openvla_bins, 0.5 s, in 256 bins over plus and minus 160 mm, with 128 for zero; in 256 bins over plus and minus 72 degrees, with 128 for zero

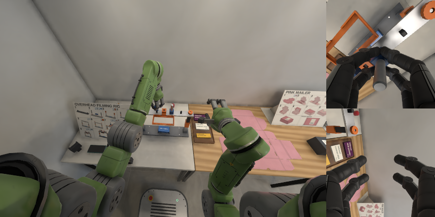R 224 4 531, 6 -35 94, 1 -94 -35, 45, tips 18 -31 147, 18 31 147, -18 31 147, -18 -30 147. L -42 -13 718, 1 64 77, -67 -56 48, 0, tips 19 6 145, 18 -7 145, -18 -7 146, -18 6 146. Base. Camera 1662, 0 -64 -77

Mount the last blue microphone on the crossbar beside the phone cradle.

128 128 128 128 128 128 92 128 128 128 128 128 128 128 128 128 128 128 128 128 135 138 128 128 128 0 127 128 129 128 128 128 128 128 128 128 128 128 128 128 128
